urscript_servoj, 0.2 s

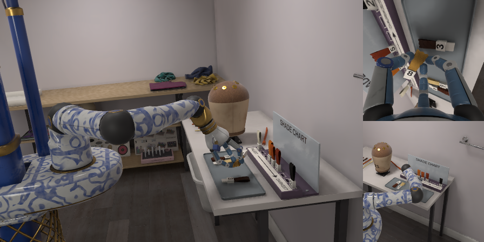R joints 65 85 87 108 68 -68 97, 620 -123 75, 50 -10 -86, -55 73 -40, 21, tips 0 -31 147, 10 7 147, -11 6 147. Torso joints 466. Camera 229 -1185 578, 19 94 -29, 97 -22 -8
servoj([1.1421, 1.4825, 1.5191, 1.8868, 1.1871, -1.1937, 1.6963])
rq_move(217)
set_thumb([0.000, -0.031, 0.147])
set_index([0.010, 0.007, 0.147])
set_middle([-0.011, 0.006, 0.147])
set_torso([0.466])

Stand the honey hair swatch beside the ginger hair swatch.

servoj([1.1343, 1.4457, 1.4426, 1.9663, 0.9631, -1.0587, 1.5079])
rq_move(245)
set_thumb([0.000, -0.026, 0.146])
set_index([0.011, 0.006, 0.147])
set_middle([-0.010, 0.003, 0.147])
